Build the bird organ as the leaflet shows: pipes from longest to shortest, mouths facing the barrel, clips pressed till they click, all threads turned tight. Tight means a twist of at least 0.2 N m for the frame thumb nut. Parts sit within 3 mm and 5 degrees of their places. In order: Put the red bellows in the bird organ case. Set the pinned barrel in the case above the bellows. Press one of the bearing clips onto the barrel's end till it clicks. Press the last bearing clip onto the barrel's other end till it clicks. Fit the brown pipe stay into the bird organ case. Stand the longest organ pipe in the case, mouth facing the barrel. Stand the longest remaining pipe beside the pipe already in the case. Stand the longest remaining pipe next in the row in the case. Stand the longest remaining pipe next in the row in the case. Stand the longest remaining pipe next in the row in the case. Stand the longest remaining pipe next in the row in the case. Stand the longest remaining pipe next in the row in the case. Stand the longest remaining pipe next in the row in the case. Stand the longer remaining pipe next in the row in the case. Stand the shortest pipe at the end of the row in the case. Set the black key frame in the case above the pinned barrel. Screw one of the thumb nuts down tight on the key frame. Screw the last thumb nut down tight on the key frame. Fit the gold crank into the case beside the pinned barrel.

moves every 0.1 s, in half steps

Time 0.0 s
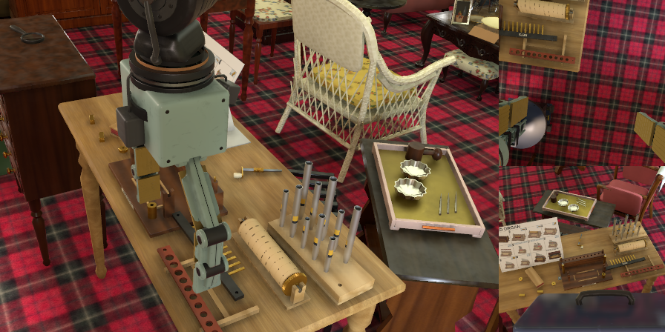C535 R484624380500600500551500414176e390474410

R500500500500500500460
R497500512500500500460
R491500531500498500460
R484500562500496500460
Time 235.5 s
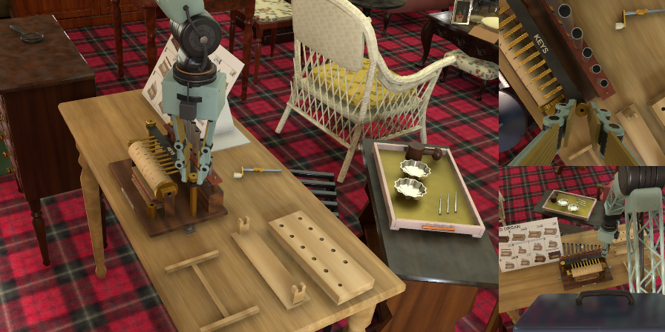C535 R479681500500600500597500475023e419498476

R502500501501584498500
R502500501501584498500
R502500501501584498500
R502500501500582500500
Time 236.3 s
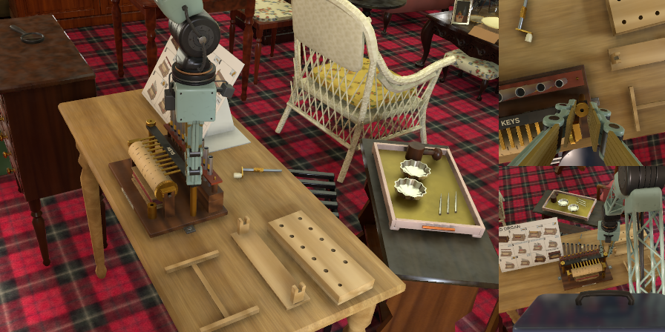C535 R479681500500600500511500401023e419498476

R502500499500582500500
R502500499500584500500
R503500497499584498500
R503500497499582498500
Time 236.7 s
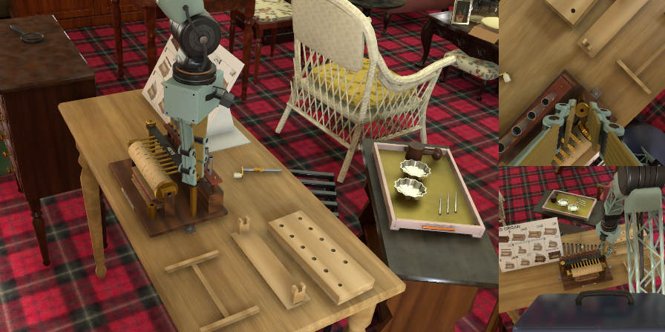C535 R479681501500600500453500412023e419498476

R503500497499584498500
R503500497500584500500
R503500497500582500500
R503500497500582500500
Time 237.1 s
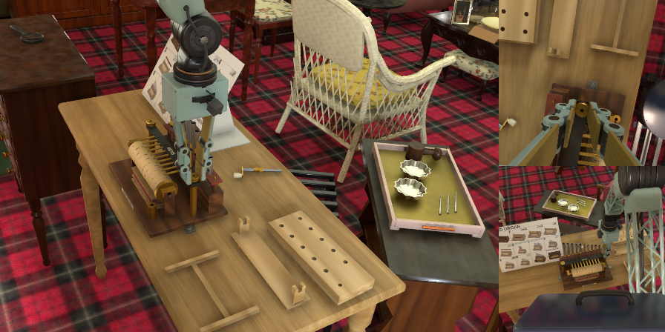C535 R479681501500600500411500454023e419499476

R501500496499576498500
R501500496498558499500
R500500500500490500500
hold
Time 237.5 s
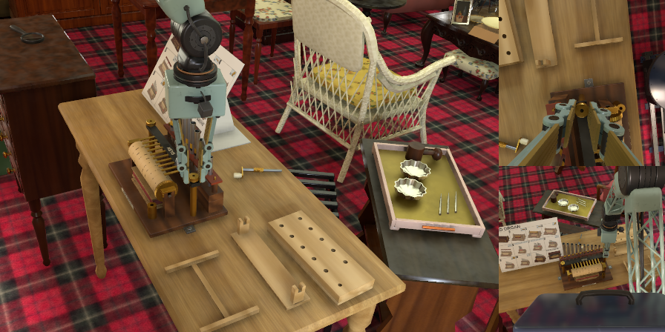C535 R479681501500600500404500471023e419499476

hold
R500500500500496500500
hold
R500500500500498500500
R500500500500510500500
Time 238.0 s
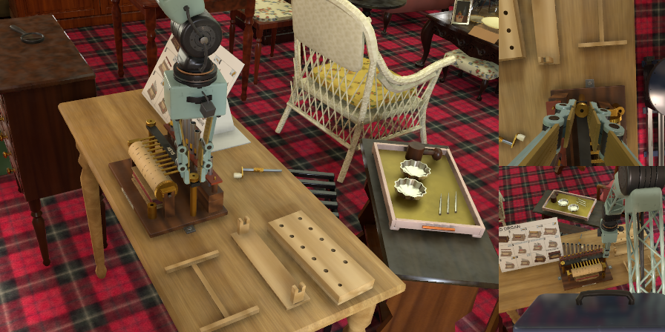C535 R479681501500600500405500469023e419499476

R500500500500524500500
R500500500500534500500
R500500500500536500500
R500500500500524500500
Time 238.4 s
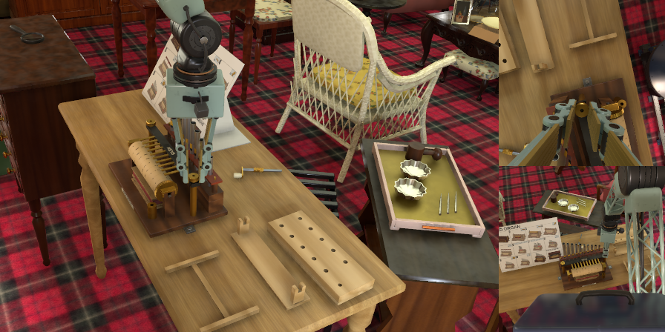C535 R479681501500600500401500489023e419499476

R500500500500512500500
hold
hold
R500500500500504500510
hold
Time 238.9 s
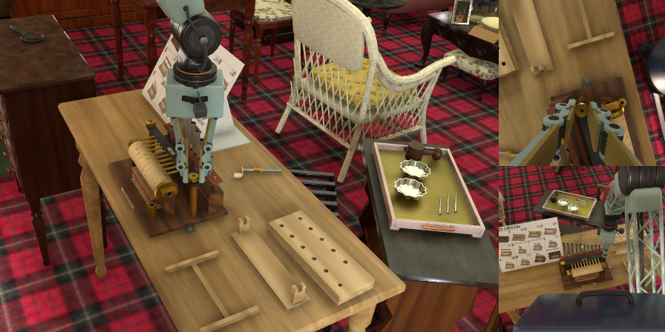C535 R479681501500600500400500490024e419499476

hold
hold
R500498500
R500482500
